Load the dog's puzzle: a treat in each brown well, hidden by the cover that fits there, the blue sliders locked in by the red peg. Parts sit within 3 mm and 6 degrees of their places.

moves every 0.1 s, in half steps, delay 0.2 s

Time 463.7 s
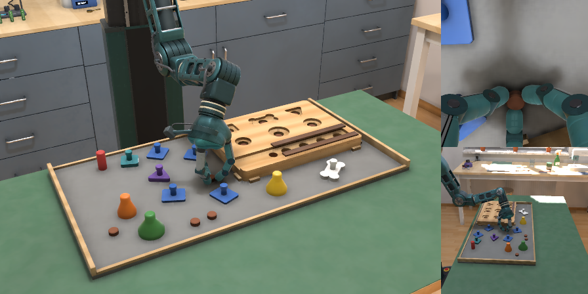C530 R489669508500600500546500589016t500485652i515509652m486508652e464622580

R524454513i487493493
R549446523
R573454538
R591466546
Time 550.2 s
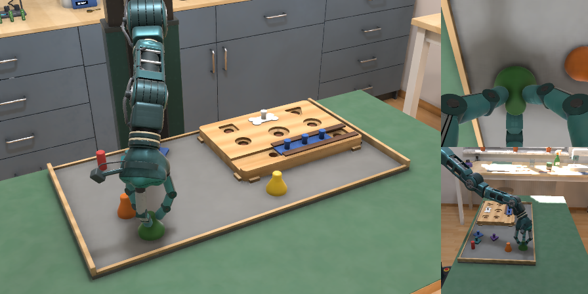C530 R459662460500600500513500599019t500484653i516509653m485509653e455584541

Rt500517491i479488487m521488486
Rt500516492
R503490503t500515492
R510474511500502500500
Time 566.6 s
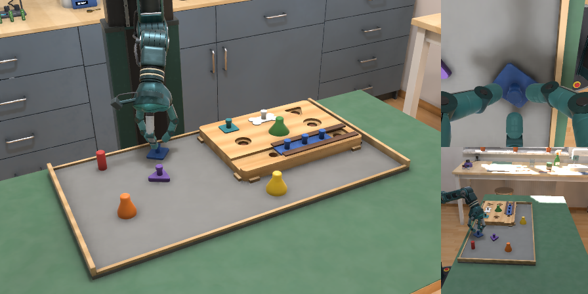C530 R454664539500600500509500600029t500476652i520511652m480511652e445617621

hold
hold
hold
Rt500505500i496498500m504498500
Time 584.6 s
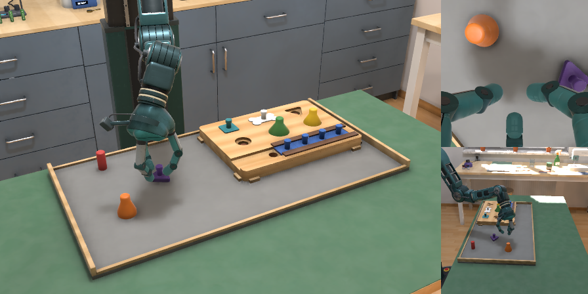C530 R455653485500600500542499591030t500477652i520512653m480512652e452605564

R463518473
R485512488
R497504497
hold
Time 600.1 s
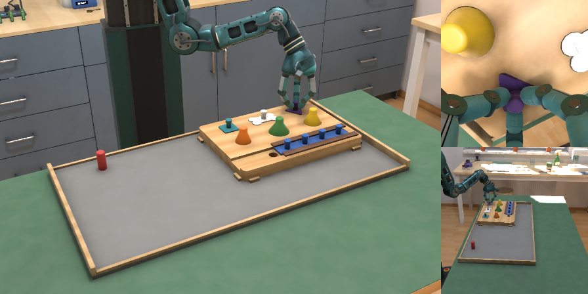C530 R549659586500600500420500560017t500484652i515509652m485508652e471615605

Rt500493500i505503500m495503500
Rt500494501i504502501
Rm496502501
hold
R500490500t500499500
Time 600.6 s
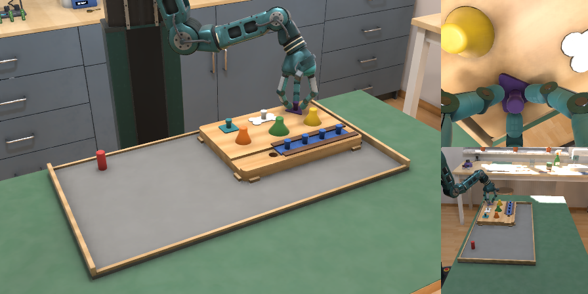C530 R549659586500600500420500560028t500478652i519511652m481511652e471615605

R500470500
R481458490500508500500
R446464475500520500500
R415480458500530500500
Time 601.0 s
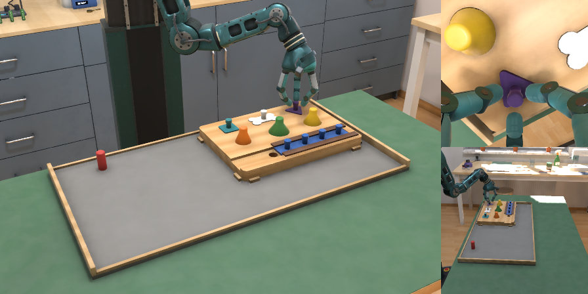C530 R548654585500600500421500561029t500477652i519511652m480512652e471615605

R402492452500534500500
R396498448501534502500
R396502448501534502500
R397502450501536502500
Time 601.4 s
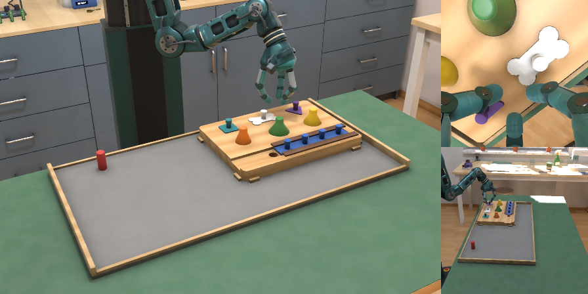C530 R529651576501600500437500578029t500477652i519511652m480512652e458617606

R397502450499536503500
R396500448499536503500
R396500448498534501500
R396502448498534501500
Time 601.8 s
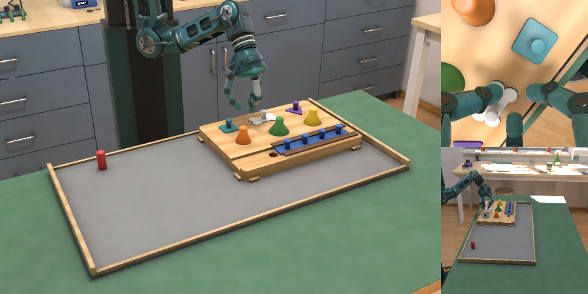C530 R505651564501600501462500592029t500477652i519511652m480512652e446618609

R397502450499534503500
R397502450499536503500
R398502447499536503500
R398500447499536503500
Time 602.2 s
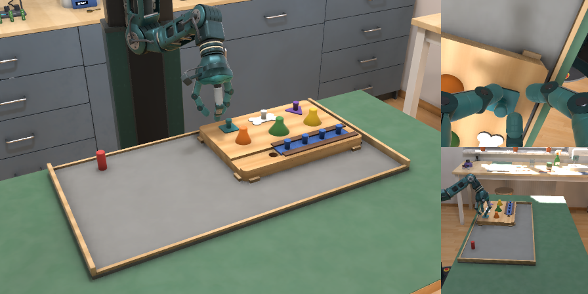C530 R486651555501600500483500598029t500477652i519511652m480512652e440618616

R396500448499534503500
R396502448498534501500
R396502446498534501500
R398500445499534503500
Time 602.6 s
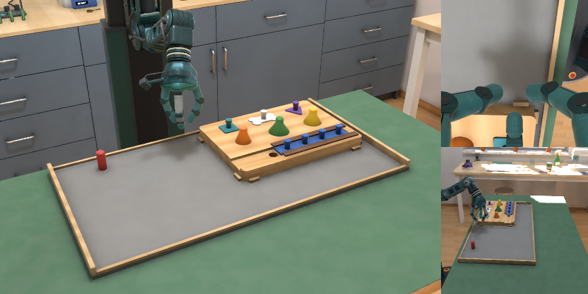C530 R465652545501600500508500600029t500477652i519511652m480512652e443617619

R395500444499536503500
R398502445499536503500
R396502446499536503500
R398502447501534502500
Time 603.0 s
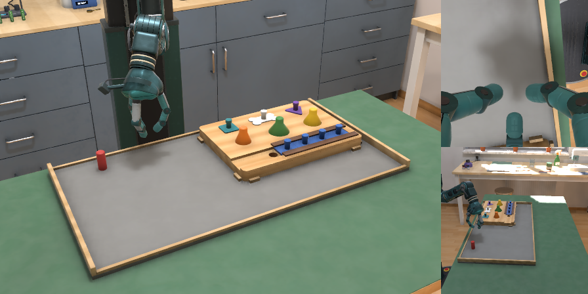C530 R443652534501600500533500594029t500477652i519511652m480512652e447618612

R403506450501532502500
R423514458499526503500
R449522471499518503500
R474520486499512503500
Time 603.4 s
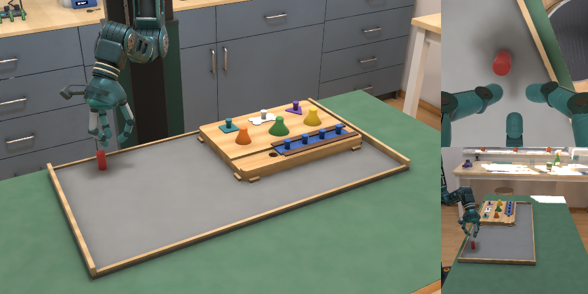C530 R424653525501600500553499585029t500477652i519511652m480512652e445618601

R489510493
hold
hold
hold
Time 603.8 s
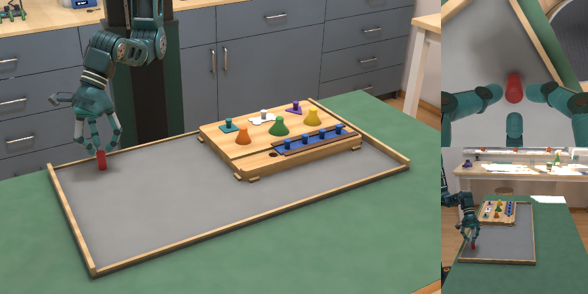C530 R421656523500600500558500582029t500477652i519511652m480512652e445618599

hold
R500510500
R503522501
R503528501
R500524500
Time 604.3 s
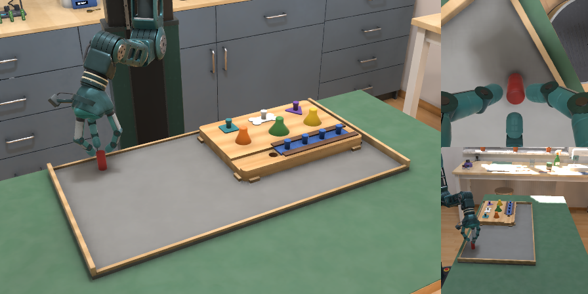C530 R421658523500600500558500582029t500477652i519511652m480512652e445618599

R500514500
hold
hold
R500500500
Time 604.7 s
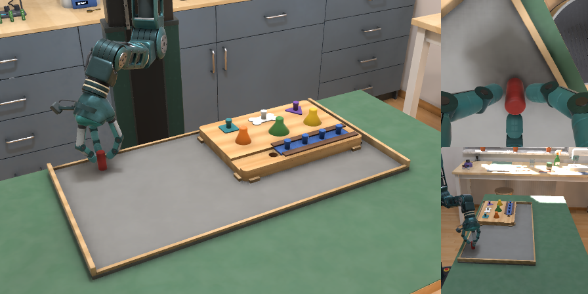C530 R421661523500600500558500582029t500477652i519511652m480512652e445618600

Rt500502500i498499500m502499500
Rt500504500i496498500m504498500
Rt500504500i496497500m504497500
Rt500504500i496497500m504497500
Rt500504500i496497500m504497500
Rt500504500i499500500m502499500
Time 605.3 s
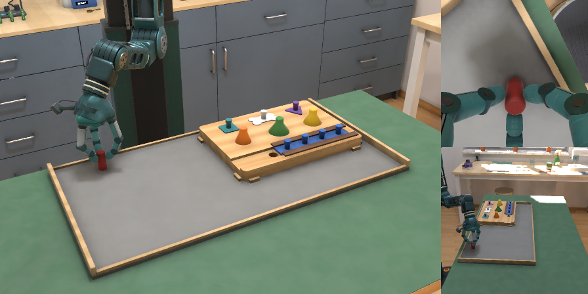C530 R421662523500600500558500582021t500481652i516509653m484509653e445618600

Rt500505498i492495496m508495496
Rt500511494i484491490m516491490
R502498499t500516491i477487485m522487485
R513488502i479488486m521488486
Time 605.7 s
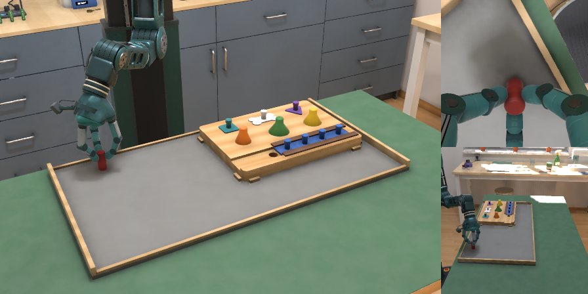C530 R421661523500600500558500582018t500483652i515509653m485509653e445618600

R530478502m520489487
R561478504
R587482505
R604488505
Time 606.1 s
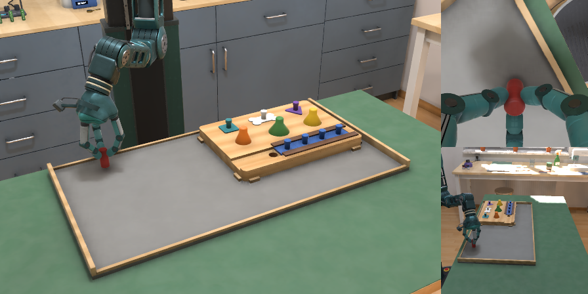C530 R425659523500600500558500582016t500484652i514508652m486508652e446618601

R610488505
R612488504
R612488504
R614490504
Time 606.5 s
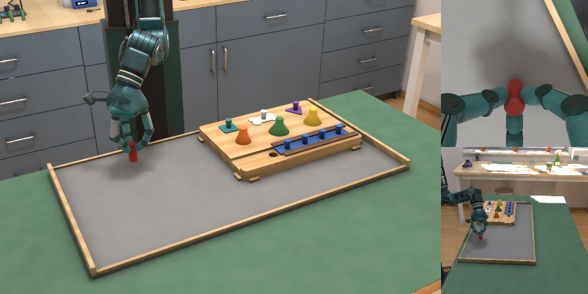C530 R446656524499600500558501582016t500484652i514508652m486508652e448618601

R612490504
R612488504
R612488504
R612490504
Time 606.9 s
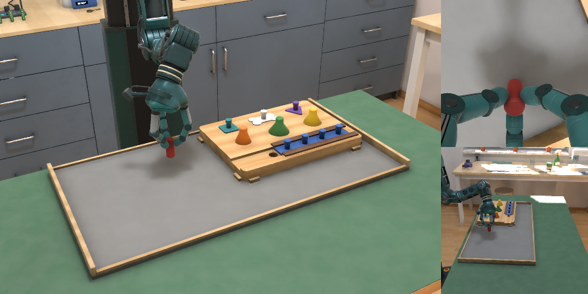C530 R470654525499600499558501582016t500484652i514508652m486508652e454617595

R610490505
R613488506
R613488506
R612490504
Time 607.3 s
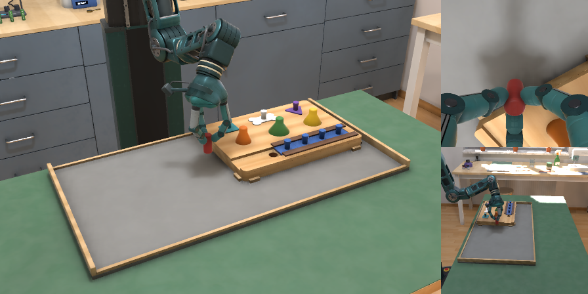C530 R493651526499600499558501582016t500484652i514508652m486508652e465614588

R610492505
R606498505
R593506505
R565516502
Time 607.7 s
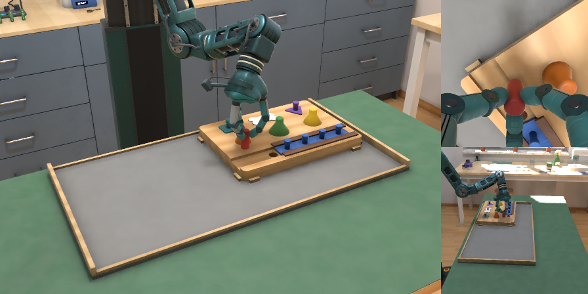C530 R516650527499600500558501582016t500484652i514508652m486508652e480607582

R535522502
R513518502
hold
Rm520490488
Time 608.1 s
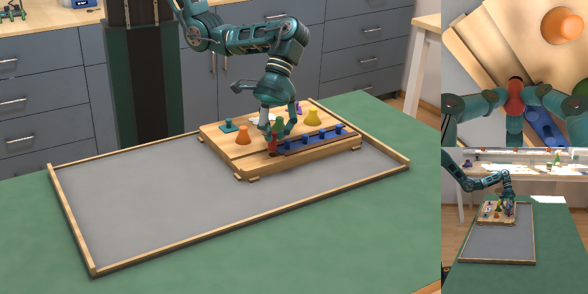C530 R528653528499600500558500582016t500484652i514508652m486508652e486604581

hold
hold
R500502500
R499504498
R497508499
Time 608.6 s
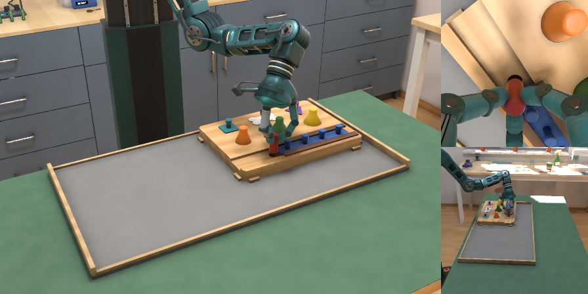C530 R528653527500600500558500582016t500484652i514508652m486508652e485604581

R498510501
R500512500
R502512499
R500512500m520490488
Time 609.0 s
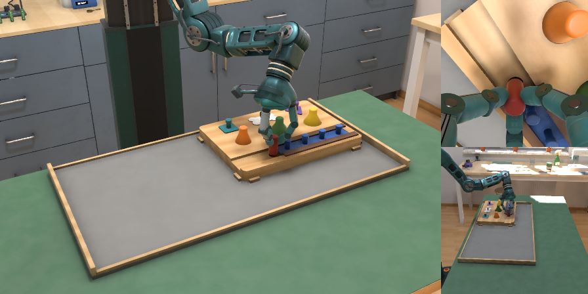C530 R528655527500600500558500582016t500484652i514508652m486508652e485604581

R500512500m520490488
R500512500m520490488
R500510500m520490488
Rm520490488
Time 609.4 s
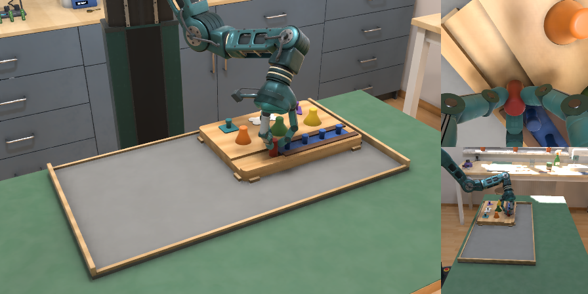C530 R528658527500600500558500582016t500484652i514508652m486508652e485604581

Rm520490488
R500500500m520490488
Rm520490488
Rt500511494i484491491m515493492
Rt500504498i494497497m505497497
Rt500499500i501500500m499500500
Rt500499500
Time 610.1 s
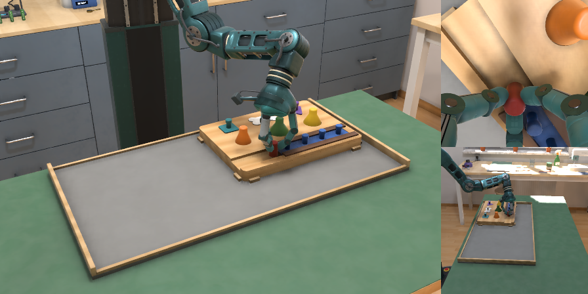C530 R528659527500600500558500582016t500484652i514508652m486508652e485604581

Rt500498500i501501500m499501500
Rt500498500i501501500m498501500
Rt500494500i505503500m495503500
Rt500489500i510506500m491505500
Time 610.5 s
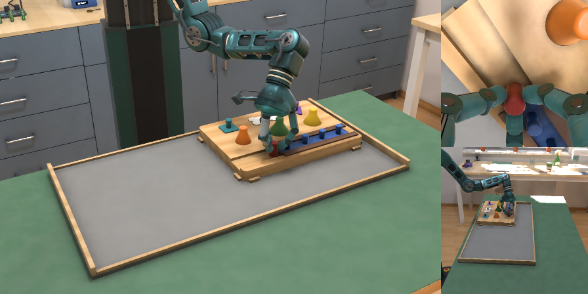C530 R528659527500600500558500582022t500481652i516509652m484509652e485604581

Rm492505500
hold
hold
hold
